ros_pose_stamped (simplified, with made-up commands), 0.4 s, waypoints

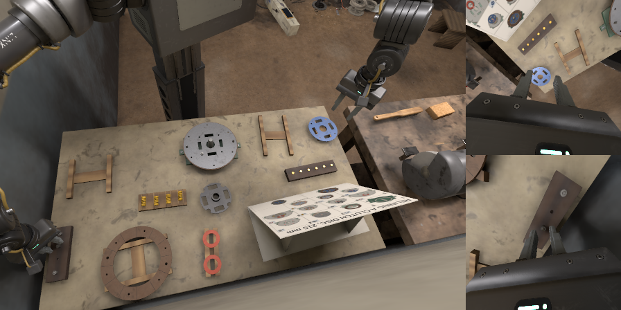R 316 -711 53, 0 0 -100, 22 -98 0, 24. L 549 199 309, 0 0 -100, -97 -22 0, 43. Base. Camera 672 -391 878, -31 34 -89, 61 79 9
right_pose: {position: {x: 0.3160, y: -0.7106, z: 0.0531}, orientation: {x: -0.994, y: -0.111, z: -0.001, w: 0.000}}
right_gripper: {position: 0.0243}
left_pose: {position: {x: 0.5492, y: 0.1993, z: 0.3094}, orientation: {x: -0.782, y: 0.624, z: 0.001, w: 0.001}}
left_gripper: {position: 0.0425}
base: {forward: 0.0000, left: 0.0000, turn_left: 0.000}

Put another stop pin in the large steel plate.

right_pose: {position: {x: 0.3161, y: -0.7105, z: 0.0340}, orientation: {x: -0.994, y: -0.113, z: 0.000, w: 0.002}}
left_pose: {position: {x: 0.5495, y: 0.1997, z: 0.3092}, orientation: {x: -0.782, y: 0.624, z: 0.000, w: 0.003}}
base: {forward: 0.0000, left: 0.0000, turn_left: 0.001}
